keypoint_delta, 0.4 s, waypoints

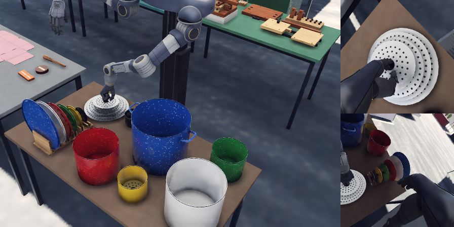R -550 824 1703, 0 99 14, -3 14 -99, 96, tips 15 -12 123, 21 106 124, 4 106 125, -13 107 122, -28 104 102. L -288 1266 1606, 36 86 -36, 72 -50 -48, 30, tips 23 -76 100, 25 -131 110, 4 -111 125, -10 -38 59, -21 -37 54. Base. Camera 1345, 3 64 77, 100 -5 0

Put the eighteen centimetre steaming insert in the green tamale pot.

R500500500 L495379469506504517508499506t500499500i509497497m494508502r500500500l501500500 B500500500
